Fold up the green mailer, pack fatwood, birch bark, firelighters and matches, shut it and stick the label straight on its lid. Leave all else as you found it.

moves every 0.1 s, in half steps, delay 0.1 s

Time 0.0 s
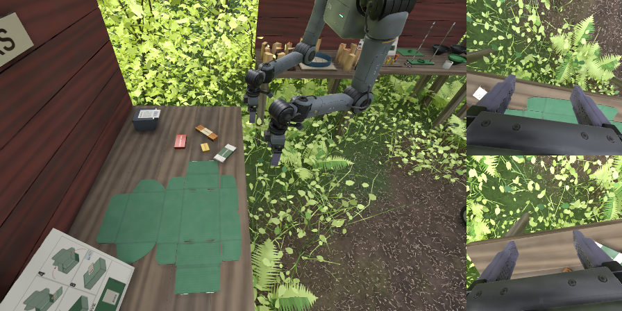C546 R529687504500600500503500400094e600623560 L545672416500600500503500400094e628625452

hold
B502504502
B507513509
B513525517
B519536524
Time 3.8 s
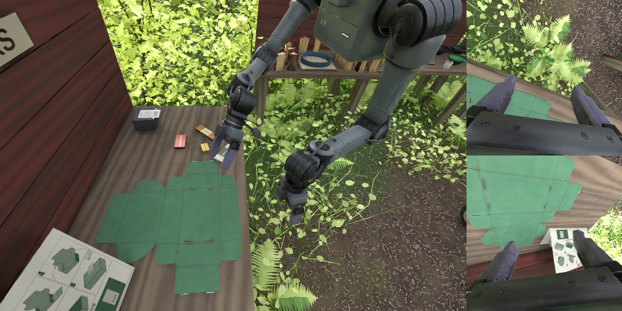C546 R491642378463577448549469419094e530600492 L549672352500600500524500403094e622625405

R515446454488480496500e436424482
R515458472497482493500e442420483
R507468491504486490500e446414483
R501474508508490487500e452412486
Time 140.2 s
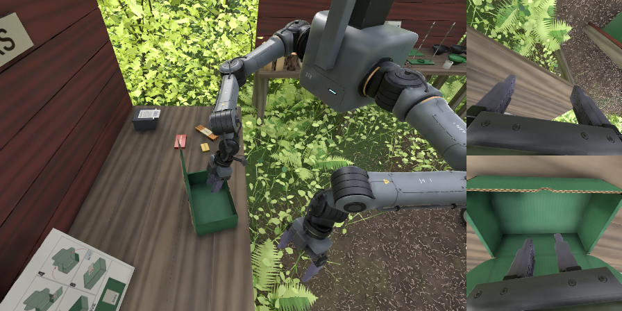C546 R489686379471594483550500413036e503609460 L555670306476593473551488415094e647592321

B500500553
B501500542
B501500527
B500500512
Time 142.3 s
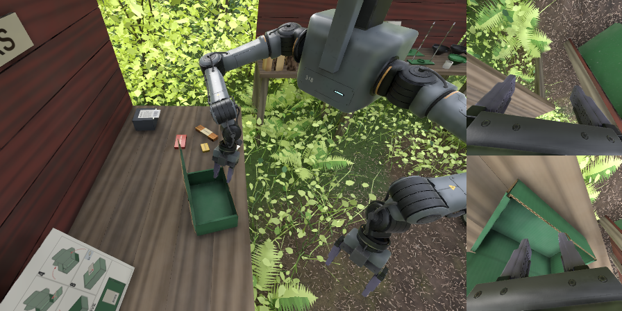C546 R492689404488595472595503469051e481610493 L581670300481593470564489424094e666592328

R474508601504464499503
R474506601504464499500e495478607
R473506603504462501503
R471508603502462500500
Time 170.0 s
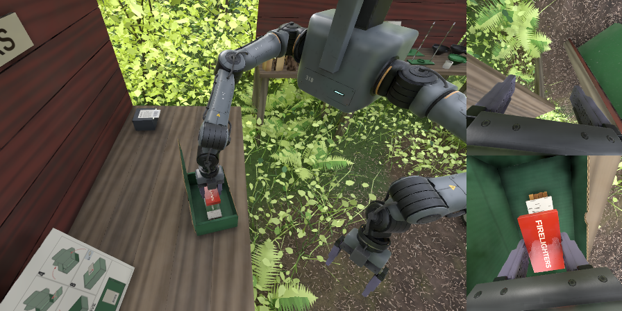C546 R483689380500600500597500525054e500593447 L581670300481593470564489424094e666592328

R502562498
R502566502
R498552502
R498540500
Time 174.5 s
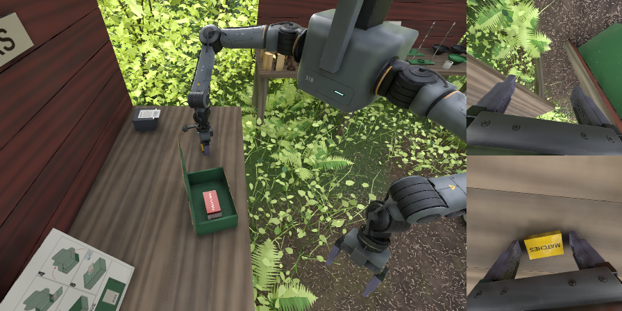C546 R468715470500600500472500596082e480596524 L581670299481593469564488424094e666592328

R500500500500500500496
hold
hold
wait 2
R500500498500500500496
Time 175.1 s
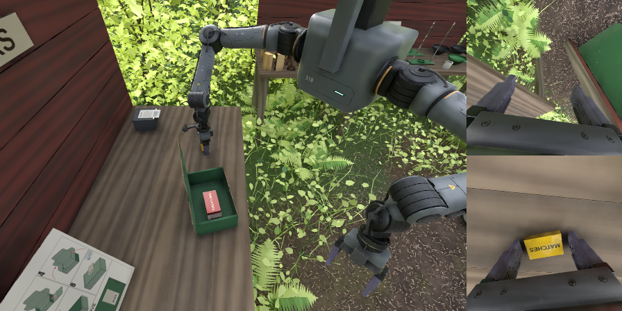C546 R468715470500600500472500596078e480596524 L581670299481593470564488424094e666592328

hold
R500500500500500500496
hold
R500500500500500500496
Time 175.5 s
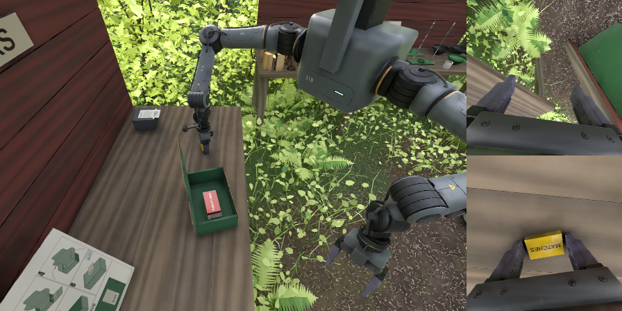C546 R468715470500600500472500596070e480596524 L581670299481593469564488424094e666592328

hold
R500500500500500500496
hold
R500500500500500500496
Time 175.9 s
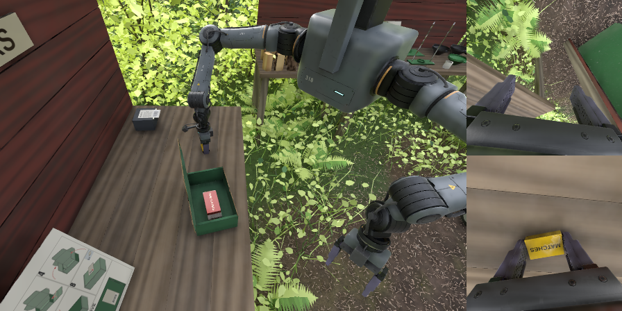C546 R468715470500600500472500596062e480596524 L581670299481593469564488424094e666592328

hold
R500500500500500500496
hold
R500500500500500500496
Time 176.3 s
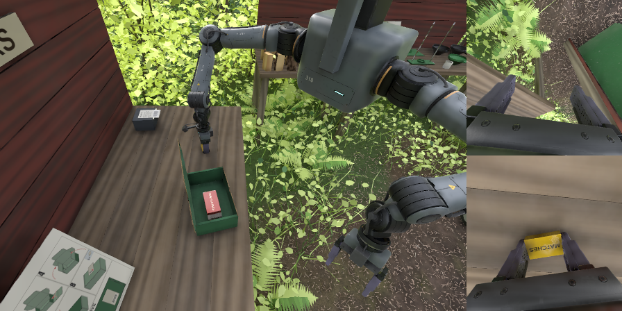C546 R468715470500600500472500596055e480596524 L581670299481593469564488424094e666592328

hold
R500500500500500500496
R500500500500500500505
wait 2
R501456496500496500500
R501412492500490500500
R501402480500476500500
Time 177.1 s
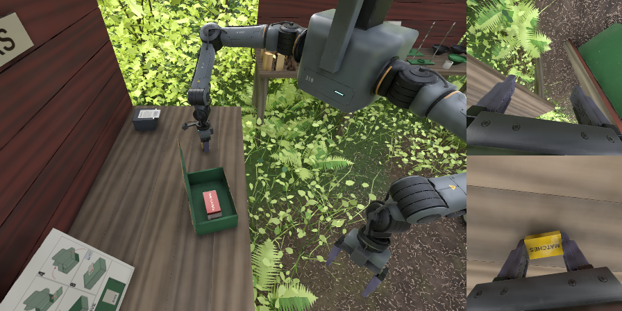C546 R469705469499600500468500595054e480592527 L581670299481593469564488424094e666592328

R506414464500460498500
R510432447500450498500
R513450433500446500500
R514468423500444500500
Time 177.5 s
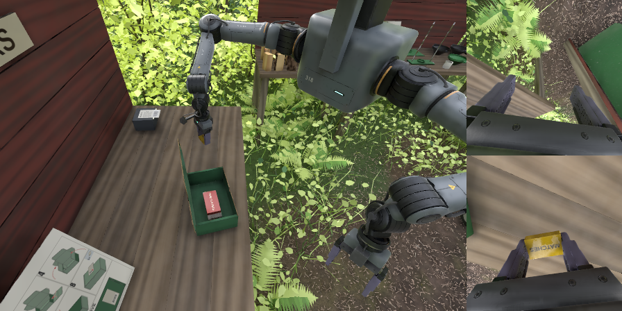C546 R470690458500600500437500578054e479585522 L581670299481593469564488424094e666592328

R514484415500442500500
R516496409500442500500e492486408
R517502407500444500500
R515502405500444500500
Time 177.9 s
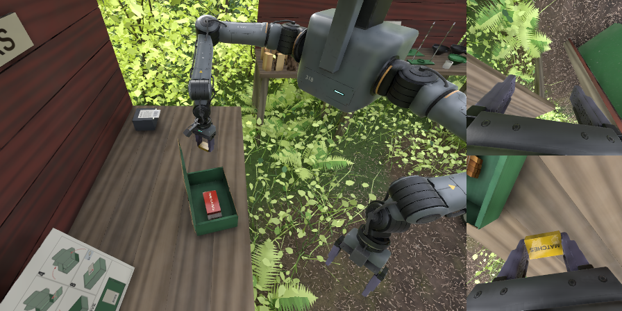C546 R474688438500600500410500543054e477582502 L581670299481593469564488424094e666591328

R517504407500444500500
R517502407500444502500
R517502407498444500500
R517502406498444500500
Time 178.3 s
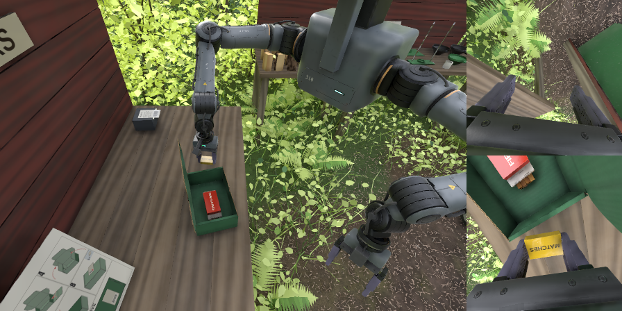C546 R477688417500600500400500500054e480582481 L581670299481593469564488424094e666591328

R516502413500448502500
R510500447500468500500
R503500484500488500500
hold
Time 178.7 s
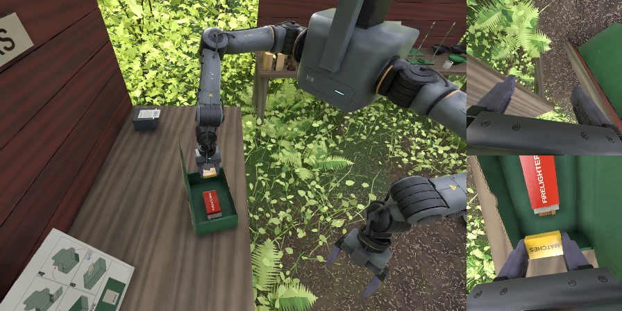C546 R480689405500600500403500474054e485582469 L581670299481593469564488424094e666591328

hold
R500532498
R500564498
R502576502
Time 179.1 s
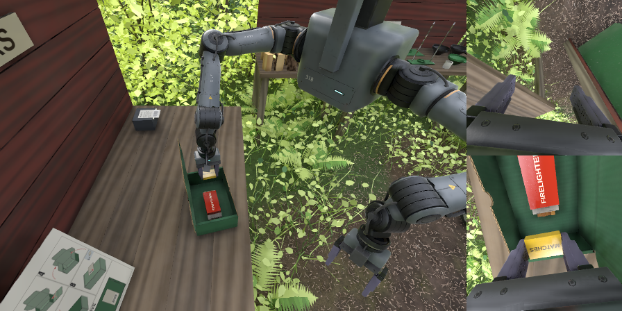C546 R479696405500600500403500474054e485587467 L581670299481593469564488424094e666591328

R500572502
R500562502
R500552500
R500540500
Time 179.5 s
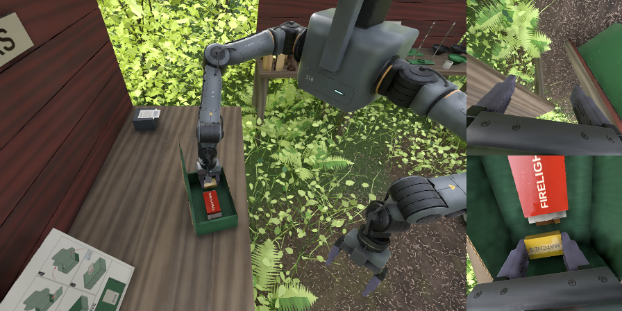C546 R480710405500600500403500474054e487596464 L581670299481593469564488424094e666591328

R500528500500500500520
R500514500
hold
hold
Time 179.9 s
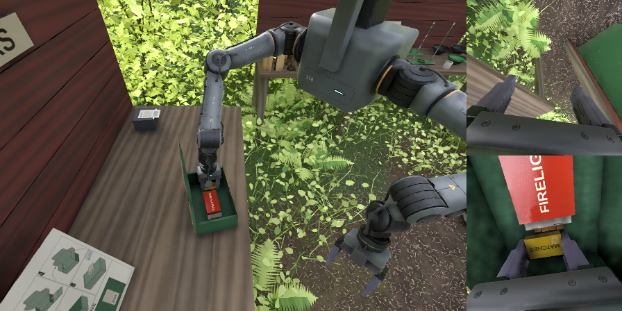C546 R480714405500600500403500474056e488599464 L581670299481593469564488424094e666591328

hold
hold
hold
hold
R500460500e491468505
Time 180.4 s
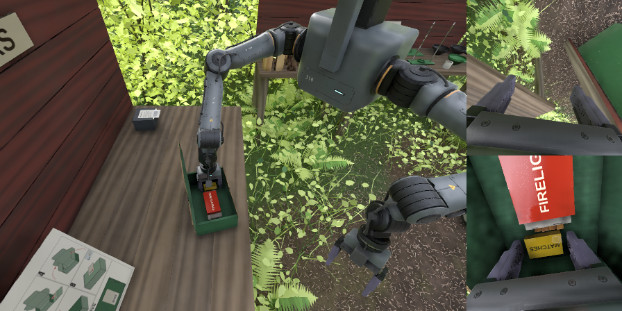C546 R480714405500600500403500474074e488599464 L581670299481593470564488424094e666591328

R500422500e486438514
R496406499e485436520
R498408502e489438520
R502410500e490442523
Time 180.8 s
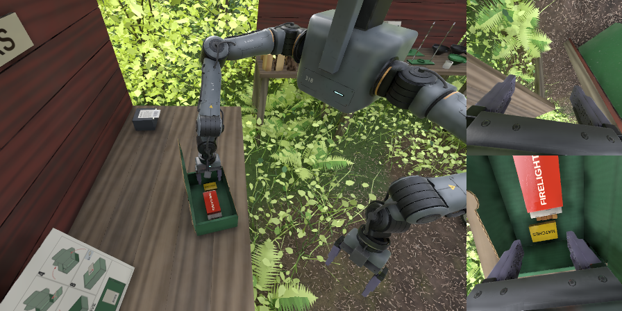C546 R479695405500600500403500474074e485585468 L581670300481593470564489424094e666592328

R502410498e495446519
R500410500e499444516
R498416500
R500450500
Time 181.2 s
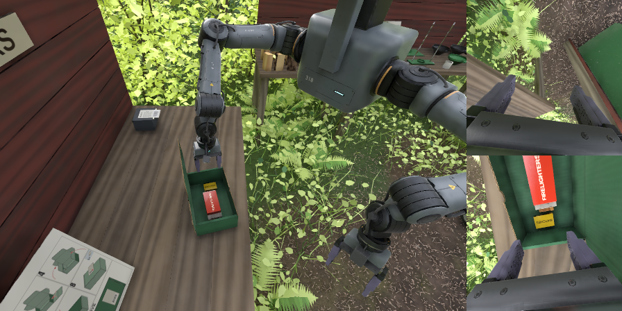C546 R479675405500600500403500474074e485573472 L581670299481593470564489424094e666592328

hold
R502500500
hold
B500500499
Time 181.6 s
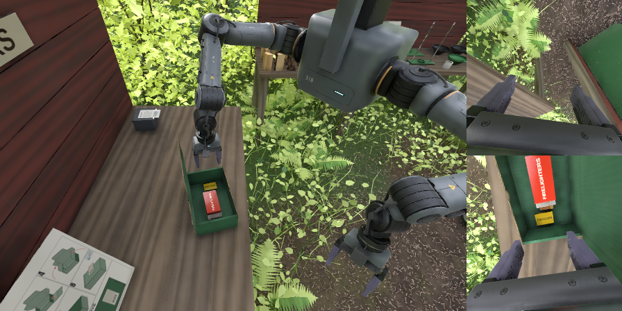C546 R480673405500600500403500474074e485572472 L581670299481593470564488424094e666592328

B500500492
B500500478
B500500462
B501500449
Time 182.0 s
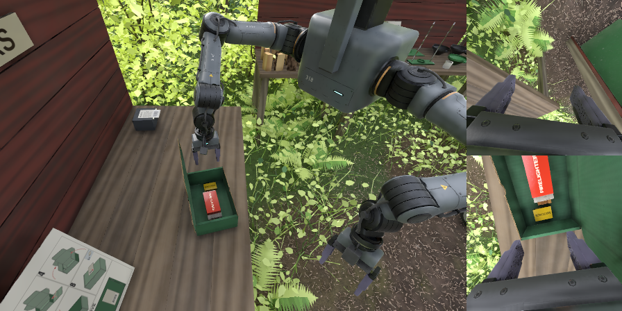C546 R476673414500600500402500481074e486572480 L571670301479593471559488420094e657592324

B501500440
B500499434
R500500500 B500499432
B501500434
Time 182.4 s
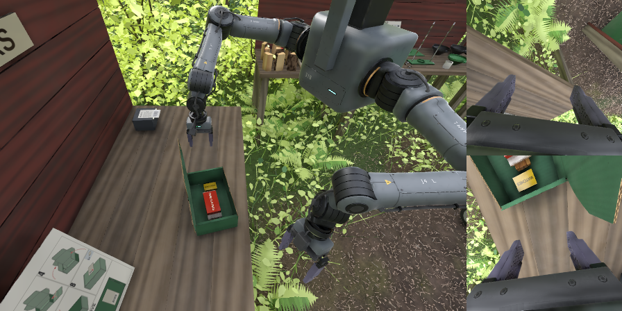C546 R469673441500600500400500500074e491572504 L539670312473593476542489410094e628592318

B501500439
B500500448
B500500460
B500500475
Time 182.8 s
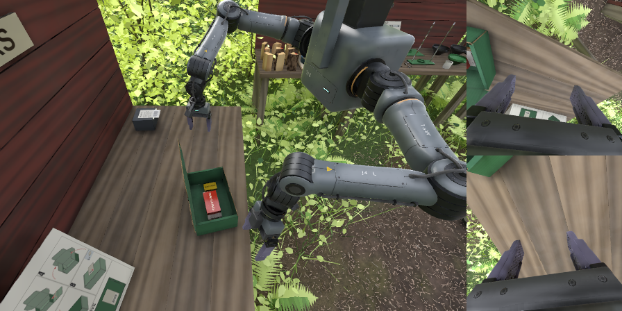C546 R467673464500600500401500517074e499572522 L515670326470593480527489404094e604592316

hold
hold
hold
hold
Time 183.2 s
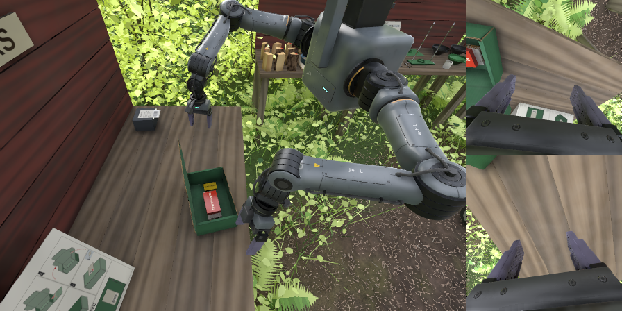C546 R467673466500600500402500518074e500572524 L513670327470593481525488404094e602592316

hold
hold
hold
R496498489502524490497 L486492498500514498496
R493498479501546480496 L473486494502528498493
